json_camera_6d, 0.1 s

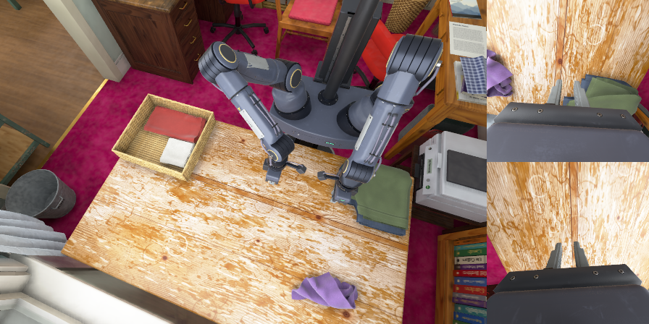R 118 66 943, 1 49 87, -31 83 -46, 23. L 346 132 908, 1 49 87, 31 -83 46, 23. Base. Camera 1837, -4 -41 -91
{"right": {"position": [0.118, 0.066, 0.943], "rotation": [0.950, 0.268, -0.161, -0.313, 0.828, -0.465], "gripper": 0.023}, "left": {"position": [0.346, 0.132, 0.908], "rotation": [-0.950, -0.267, 0.160, 0.311, -0.833, 0.458], "gripper": 0.023}, "base": [0.000, 0.000, 0.000]}

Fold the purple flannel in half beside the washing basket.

{"right": {"position": [0.118, 0.064, 0.943], "rotation": [0.950, 0.268, -0.163, -0.313, 0.828, -0.466], "gripper": 0.023}, "left": {"position": [0.345, 0.130, 0.908], "rotation": [-0.950, -0.266, 0.163, 0.312, -0.832, 0.459], "gripper": 0.023}, "base": [0.007, 0.024, 0.000]}
